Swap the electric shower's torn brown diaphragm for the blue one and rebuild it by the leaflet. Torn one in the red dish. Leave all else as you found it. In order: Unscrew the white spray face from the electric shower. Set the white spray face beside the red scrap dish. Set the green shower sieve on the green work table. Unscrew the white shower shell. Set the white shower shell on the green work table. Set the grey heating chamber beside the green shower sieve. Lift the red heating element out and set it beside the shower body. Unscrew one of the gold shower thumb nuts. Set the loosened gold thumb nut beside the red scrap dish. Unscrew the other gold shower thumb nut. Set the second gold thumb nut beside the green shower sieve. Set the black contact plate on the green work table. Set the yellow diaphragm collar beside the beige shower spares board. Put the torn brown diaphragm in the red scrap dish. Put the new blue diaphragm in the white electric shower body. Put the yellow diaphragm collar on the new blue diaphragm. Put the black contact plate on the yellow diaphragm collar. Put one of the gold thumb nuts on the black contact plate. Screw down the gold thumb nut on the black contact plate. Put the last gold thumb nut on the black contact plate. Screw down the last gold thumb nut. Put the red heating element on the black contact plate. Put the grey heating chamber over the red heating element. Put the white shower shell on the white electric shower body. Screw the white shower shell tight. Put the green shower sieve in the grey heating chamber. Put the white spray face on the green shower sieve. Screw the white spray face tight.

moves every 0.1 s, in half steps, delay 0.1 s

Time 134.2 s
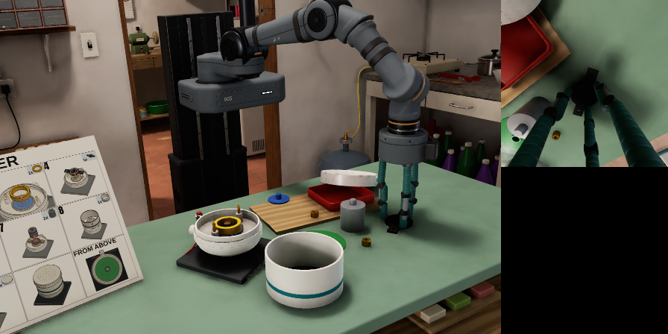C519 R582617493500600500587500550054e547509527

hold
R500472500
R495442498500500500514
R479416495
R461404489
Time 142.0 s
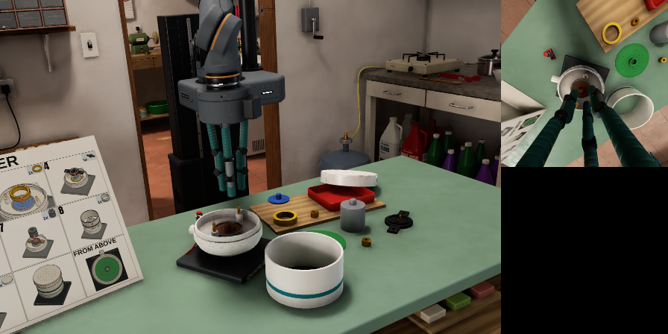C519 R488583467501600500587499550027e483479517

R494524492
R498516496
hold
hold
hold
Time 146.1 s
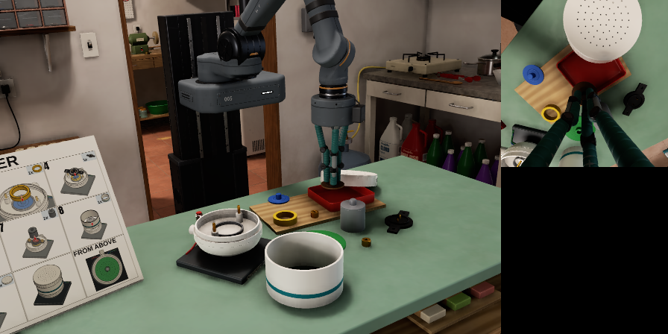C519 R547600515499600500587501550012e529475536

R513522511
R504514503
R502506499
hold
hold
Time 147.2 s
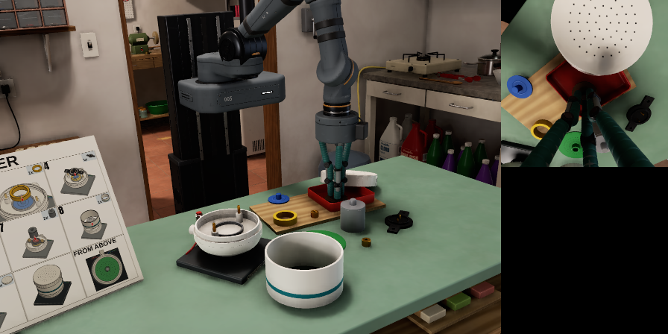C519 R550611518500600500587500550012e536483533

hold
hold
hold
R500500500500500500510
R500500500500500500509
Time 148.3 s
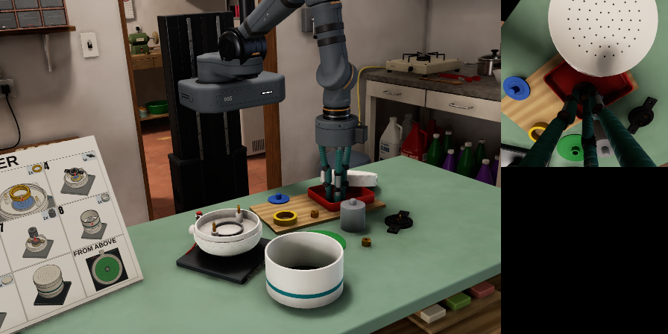C519 R550613518500600500587500550021e537484533

R485452506
R463464512
R430474521
R400484529
R385494535e427476493
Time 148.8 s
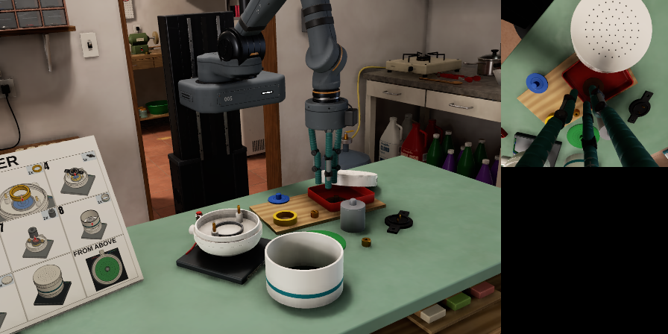C519 R542603521500600500587500550028e528474537

R390504534e427490486
R421512525e450502485
R453516513
R475516508
R488516506
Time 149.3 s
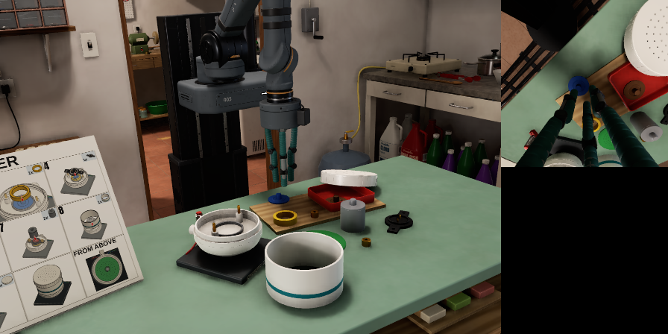C519 R518604528500600500587500550028e513472534

R495512503
hold
Re473506518
hold
hold
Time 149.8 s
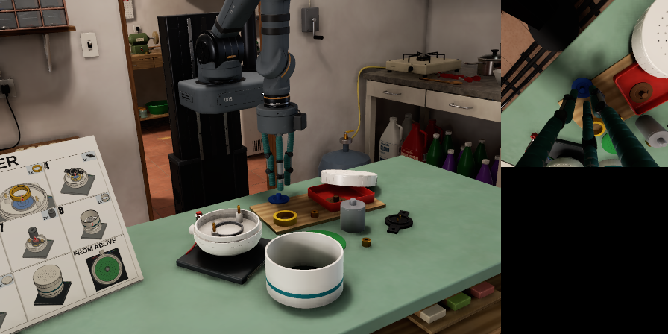C519 R517607529500600500587500550028e512475534

hold
hold
hold
R496520500
R491538500
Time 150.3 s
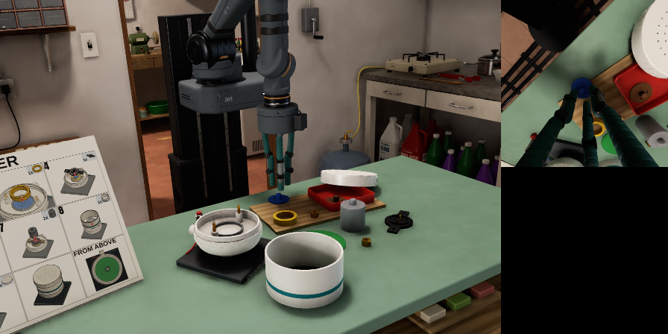C519 R516607529500600500587500550028e510475535

R496536500
R498526501499498498480
Re462518531
R498502501
hold
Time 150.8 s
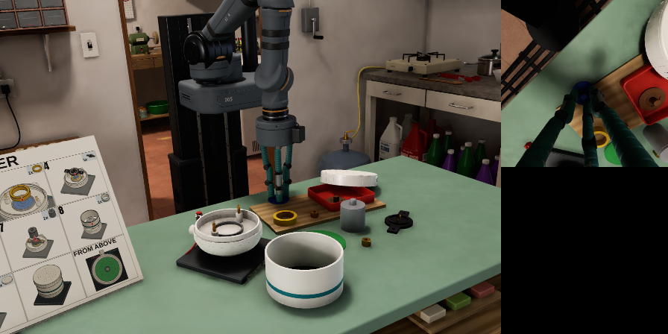C519 R515615529500600500586500551025e511482532

hold
R506502499500498500500
hold
R496500502500500500495
hold
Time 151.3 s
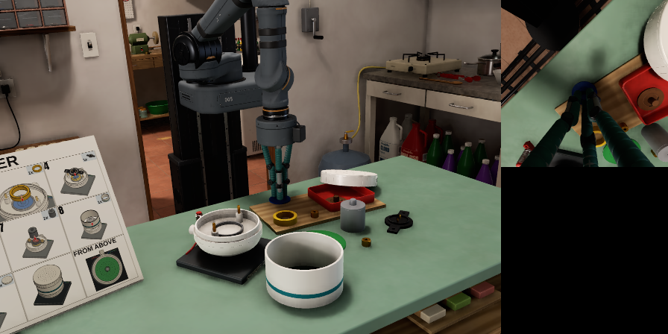C519 R516614529500600500586500551012e508482535

hold
R502500499
hold
R500498500
R499484498
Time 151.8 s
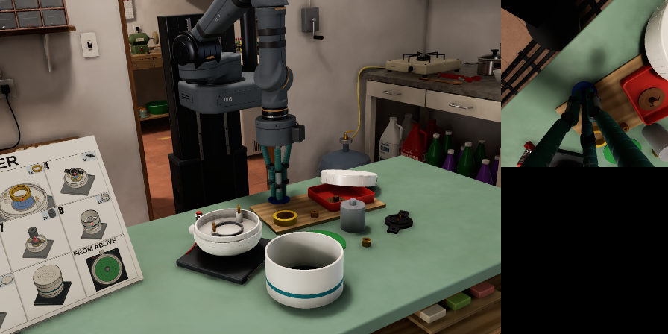C519 R515614529500600500586500551012e508482535

R496466493
R487446471e440462520
R476432445
R462432423
R458442405
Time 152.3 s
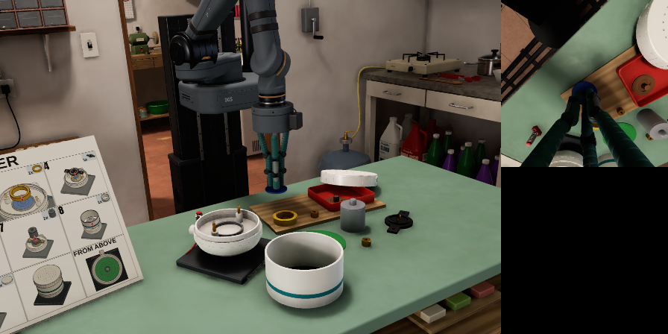C519 R513603523501600499586500551012e497474538

R456452397501502502500
R452458394
R450464391
R449470389
R449478387496502502500
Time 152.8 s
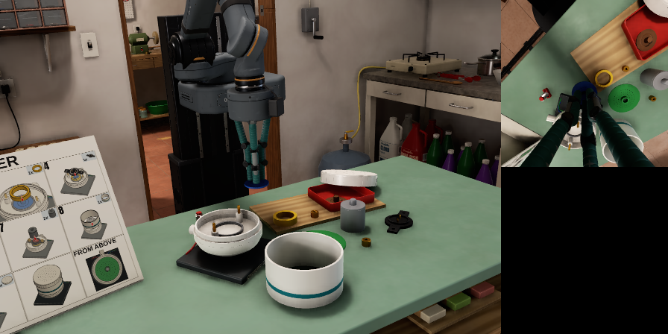C519 R500589496501600501586499550012e483473531

R450484391
R455496399
R460510415498500501500
R476528445
R489542474
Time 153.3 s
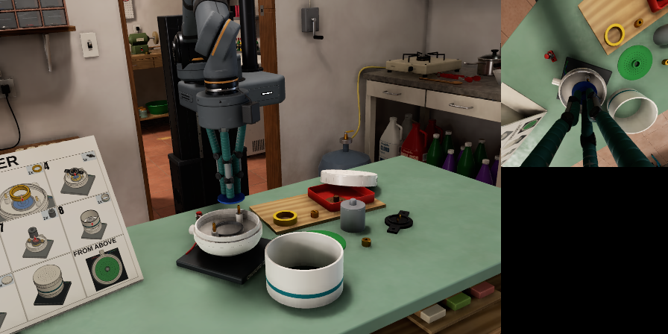C519 R488586468501600501587499550012e477483517

R498546492
R500544500
R500532500
R500518500
R500506500
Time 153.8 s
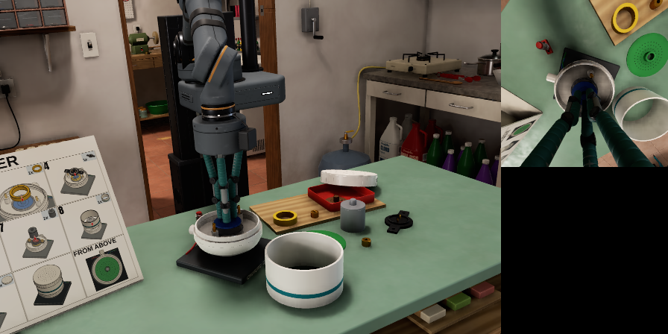C519 R486597465500600500587500550012e477490512

R501502502
hold
hold
hold
R500504500
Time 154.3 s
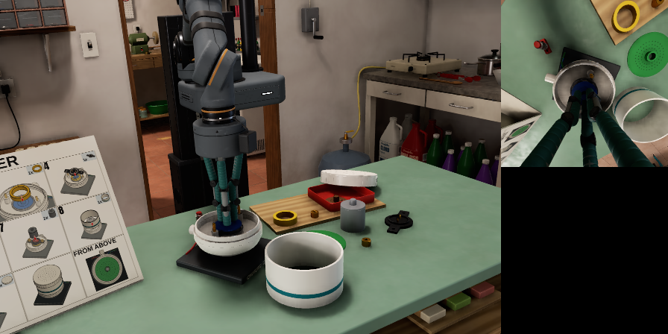C519 R486598465500600500587500550012e477491512

R500510500
R500512500
R500512500
R500512500
R500510500
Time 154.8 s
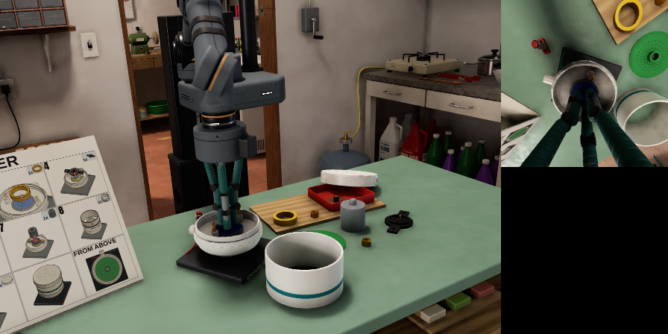C519 R486601465500600500587500550012e477492511

R500506500
hold
hold
R499502498
hold
hold
hold
R500500500
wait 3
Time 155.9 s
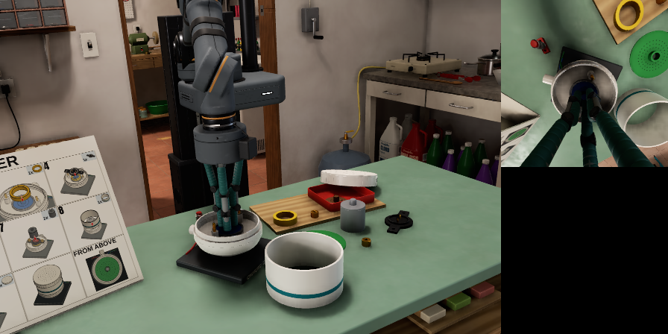C519 R486601465500600500587500550012e477492511

hold
R500500500500500500510
R500500500500500500509
hold
hold
hold
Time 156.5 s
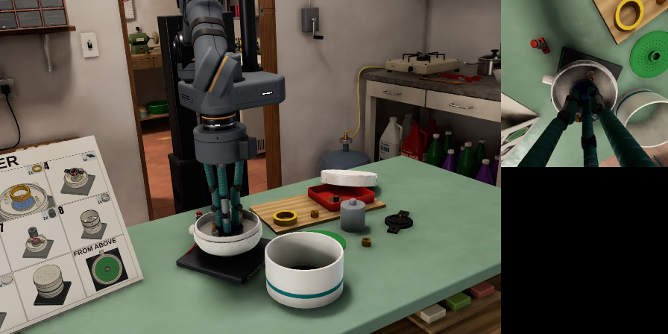C519 R486601465500600500587500550021e477492511

hold
R500476500
R500452500
R501440502
R506442508500502500540
R524458526500500500540
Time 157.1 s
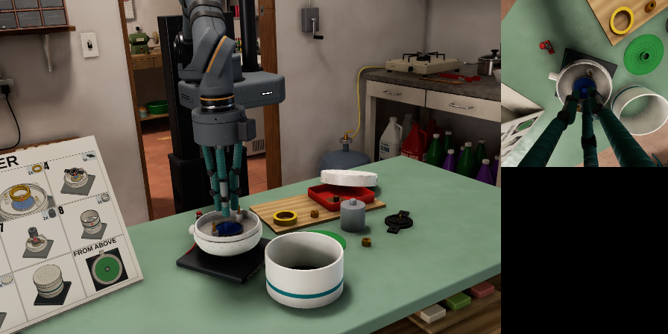C519 R486591465500600499587500549021e477487514

R547476548503500501540
R567498569503500501540
R579518583500500500500
R581534587
R576546582
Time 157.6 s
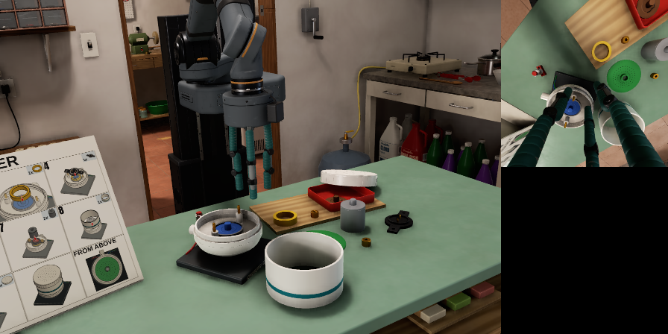C519 R502589482500600499587500549057e484478523

R566560572
R555568559
R535562538
R516546519
R504530507
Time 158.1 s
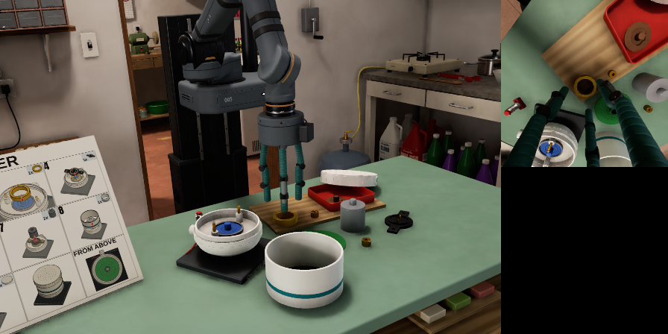C519 R517606497500600500587501549067e499482525

R501516502
R500506500
hold
hold
R500516500
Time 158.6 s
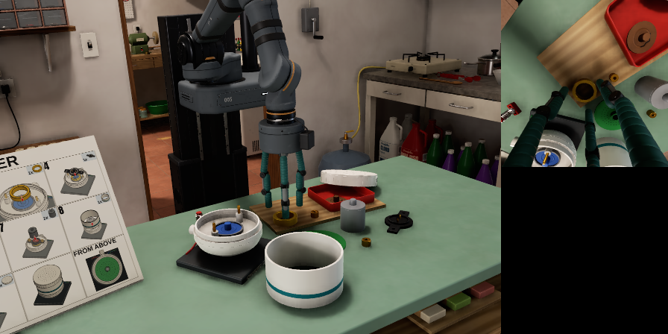C519 R517609498500600500587500549067e500485523

R501532502
R501530502e504528491
R503520501500500500480
R498508501500498500500
R500502500
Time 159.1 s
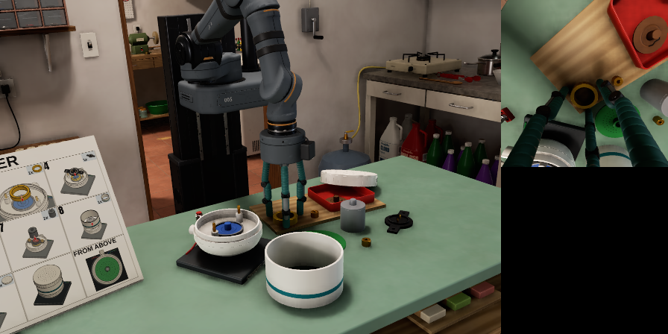C519 R517615498500600500587500549065e502489521

hold
hold
hold
hold
R500500500500500500490
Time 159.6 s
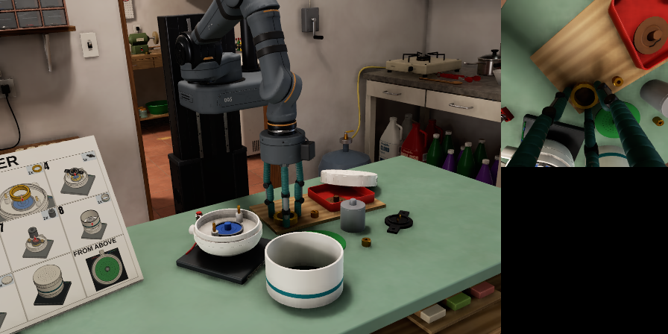C519 R517615498500600500587500550055e502489521

hold
hold
R500482500
R496458497
R486428485
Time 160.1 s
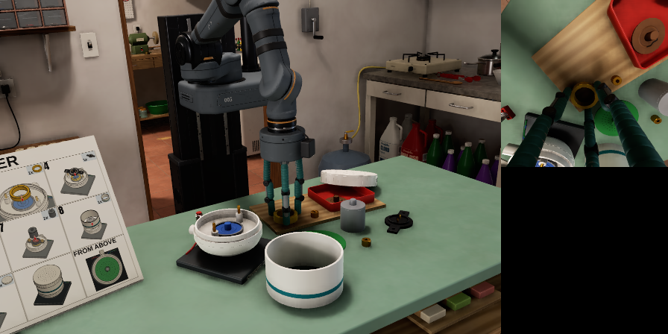C519 R517612498500600500587500550054e501488522

R470408468
R450410447
R434422428
R423438416
R417456412
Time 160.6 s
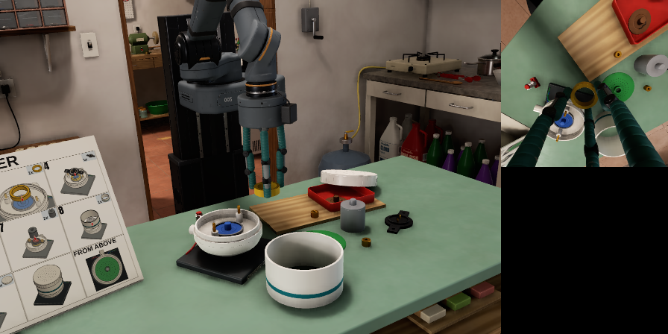C519 R505590485501600500586499550054e489477525

R417480412
R424500418
R447524442
R471544470
R489552488
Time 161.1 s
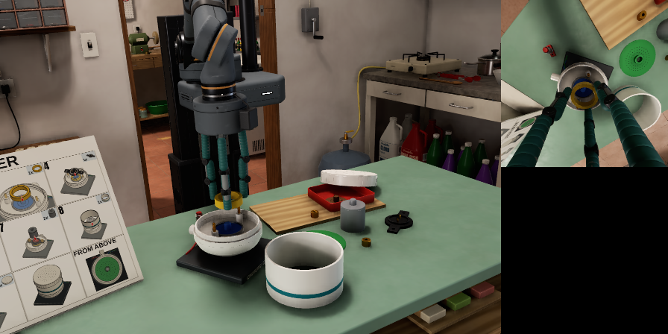C519 R487589466501600501587499550054e477484515

R498550496
R500538500
R501522502
hold
hold
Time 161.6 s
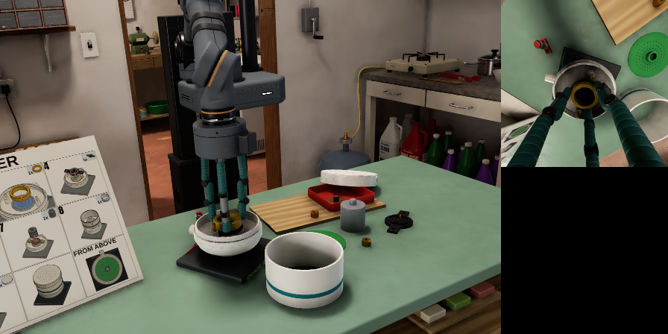C519 R486599465500600500587500550054e477490511

R500500500
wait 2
R500504500
R500506500500502500500
R500508500
R500508500
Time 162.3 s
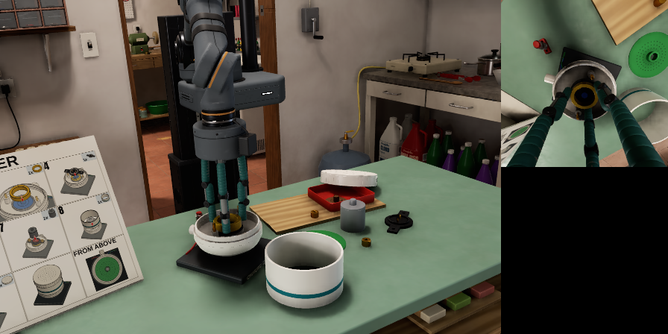C519 R486600465500600500587500550054e477491511

R500508500
R500508500
hold
hold
R500500500
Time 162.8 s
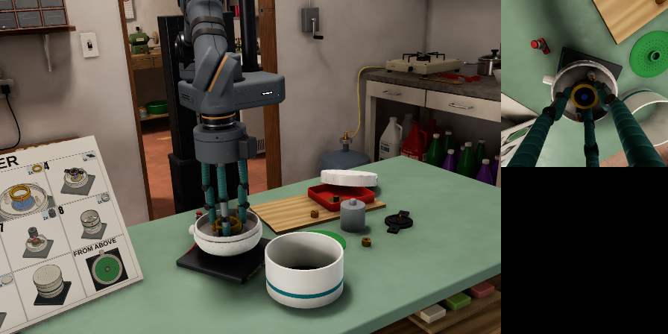C519 R486601465500600500587500549054e477492511

hold
hold
hold
R500500500500500500510
R500500500500500500509
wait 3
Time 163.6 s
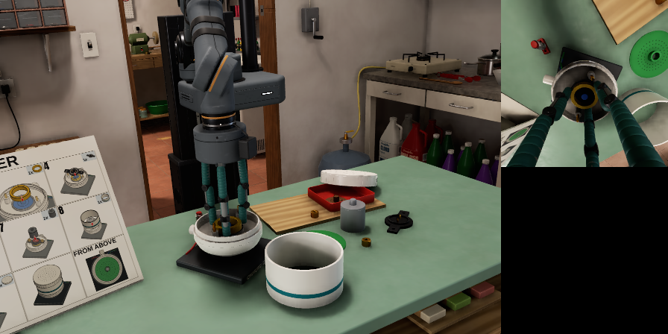C519 R486601465500600500587500549054e477492511

hold
hold
hold
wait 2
R500476500
R500450500
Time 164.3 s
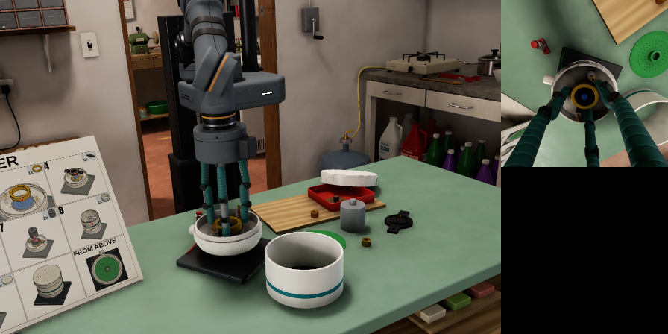C519 R486601465500600500587500549063e477492511

R501442502
R508446503502500499494
R534456509
R565470516
R595482527
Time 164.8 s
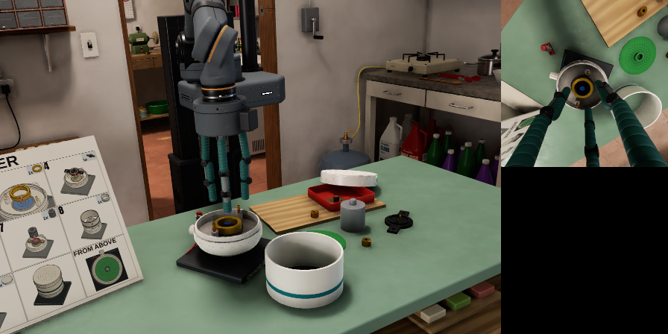C519 R489587466501600500587499549057e479484515

R612488534
R617494534
R618500533
R617506534
R619510535
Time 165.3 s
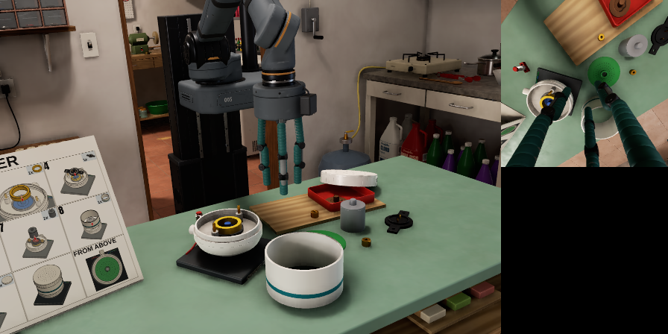C519 R519584474500600500587500549057e497482520

R619514535500500500500
R617518534
R614522533
R614526533
R611534533
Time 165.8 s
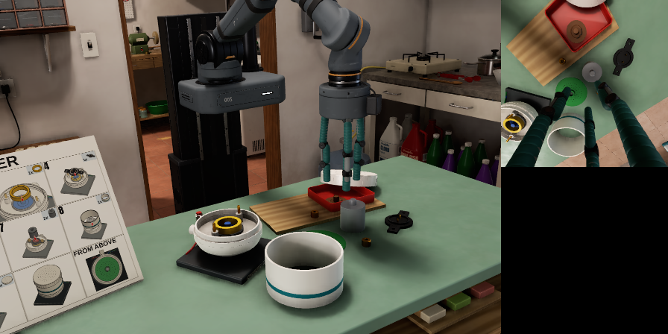C519 R551589484500600501587500549057e519487524

R609544532
R598556528
R579564522
R549558513e536552504
R523546506e513540500
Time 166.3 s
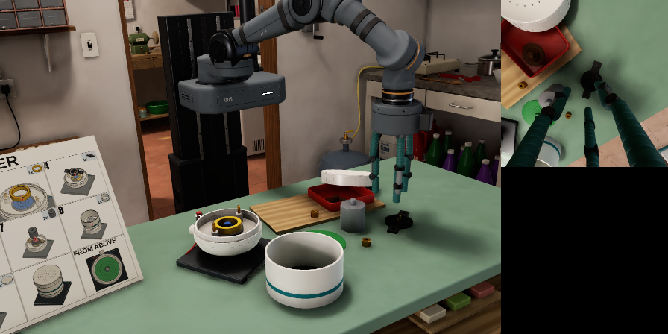C519 R579602492499600501587500549057e540502527

R506530499
R501518497
hold
hold
hold
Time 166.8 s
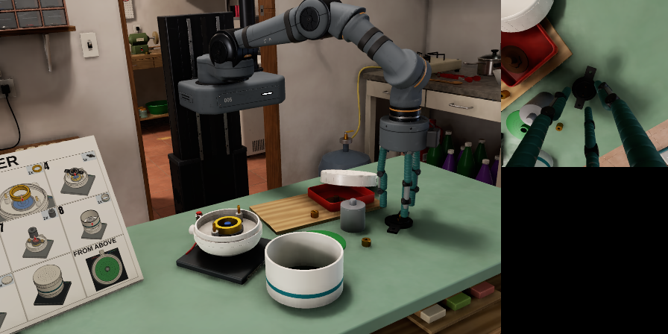C519 R582610493500600501587500549057e543509527

hold
R500518500
R502534499
R502532499
R500522500499500498477
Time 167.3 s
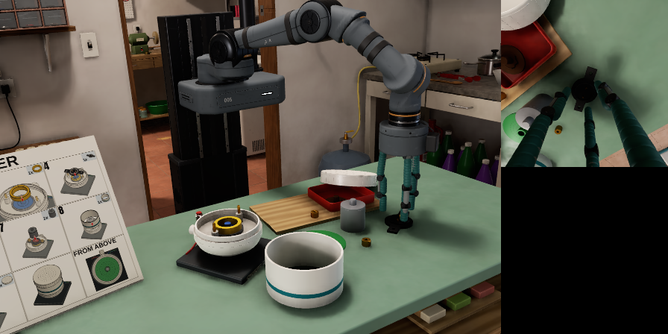C519 R582613493500600500587500549057e543511526

hold
R498502501500498500500
hold
hold
hold
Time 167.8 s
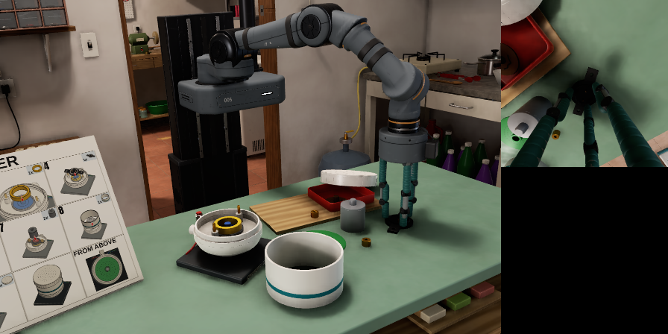C519 R582616493501600500587499550046e543513526

hold
R500482500
R496460497
R481430494
R461408489
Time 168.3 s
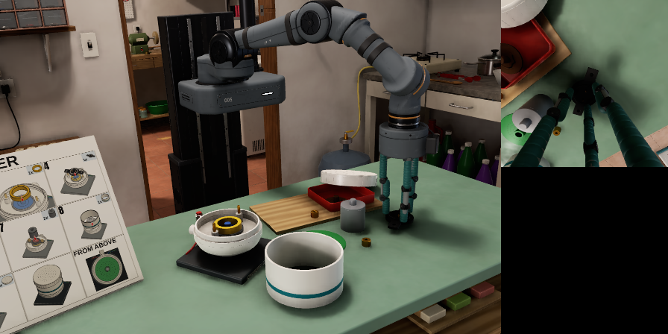C519 R582612493501600500587499550045e543509526

R434406480
R410418474501500502500
R396432468
R389444467
R382456467
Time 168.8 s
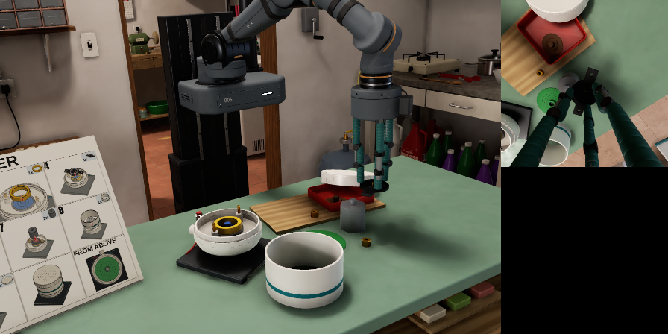C519 R563589487501600499586499550045e526490526

R379464466
R378474464
R378480464
R378486464
R376492465
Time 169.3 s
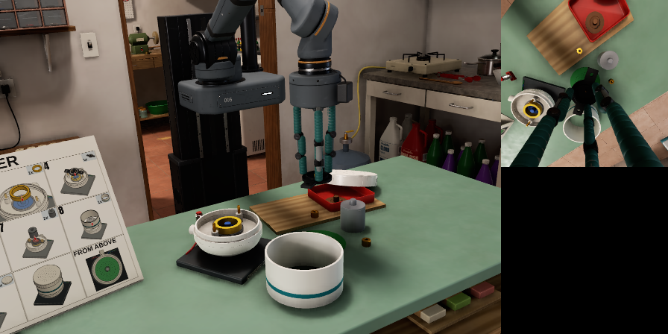C519 R530580478501600500586499550045e503480523

R376500465
R378508464
R385522465
R397534470
R429538480
